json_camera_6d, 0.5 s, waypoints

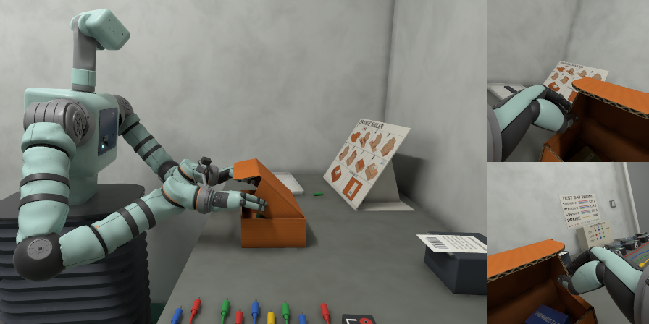R 39 103 784, 83 26 50, 53 -10 -84, 0, tips 17 37 102, 16 51 106, 3 47 104. L 34 60 995, 85 43 -31, -50 42 -76, 0, tips 16 -37 102, 18 -51 105, 3 -46 104. Base. Camera 368, 0 -98 -20
{"right": {"position": [0.039, 0.103, 0.784], "rotation": [0.172, -0.961, 0.218, 0.533, -0.096, -0.841], "gripper": 0.000, "thumb": [0.017, 0.037, 0.102], "index": [0.016, 0.051, 0.106], "middle": [0.003, 0.047, 0.104]}, "left": {"position": [0.034, 0.060, 0.995], "rotation": [0.193, -0.798, -0.572, -0.495, 0.424, -0.758], "gripper": 0.000, "thumb": [0.016, -0.037, 0.102], "index": [0.018, -0.051, 0.105], "middle": [0.003, -0.046, 0.104]}, "base": [0.000, 0.000, 0.000]}

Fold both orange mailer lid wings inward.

{"right": {"position": [0.041, 0.108, 0.784], "rotation": [0.167, -0.961, 0.222, 0.565, -0.091, -0.820], "gripper": 0.000, "thumb": [0.016, 0.057, 0.091], "index": [0.016, 0.029, 0.096], "middle": [0.004, 0.038, 0.100]}, "left": {"position": [0.035, 0.063, 0.995], "rotation": [0.181, -0.790, -0.586, -0.532, 0.422, -0.734], "gripper": 0.000, "thumb": [0.009, -0.056, 0.091], "index": [0.016, -0.029, 0.095], "middle": [0.004, -0.042, 0.102]}, "base": [0.000, 0.000, 0.000]}
